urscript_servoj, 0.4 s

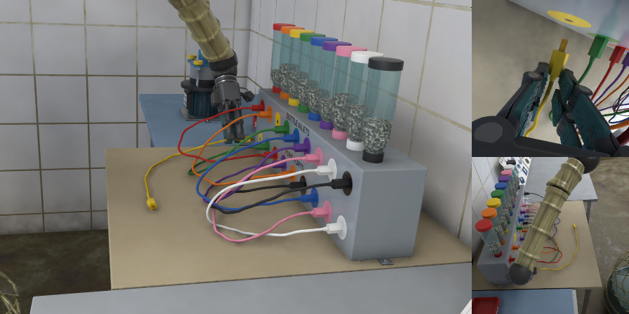R joints 89 -17 35 47 -69 -82 63, 839 94 55, -1 -59 -81, -8 -81 59, 17. Torso joints 807. Base. Camera 326 -1335 503, 32 89 -32, 94 -33 5
servoj([1.5545, -0.2925, 0.6075, 0.8262, -1.2059, -1.4289, 1.0993])
rq_move(217)
set_torso([0.807])
set_base([0.000, 0.000, 0.0000])

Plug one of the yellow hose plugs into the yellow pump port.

servoj([1.5450, -0.2974, 0.6044, 0.7993, -1.2045, -1.4339, 1.0825])
rq_move(238)
set_base([0.000, 0.000, -0.0004])
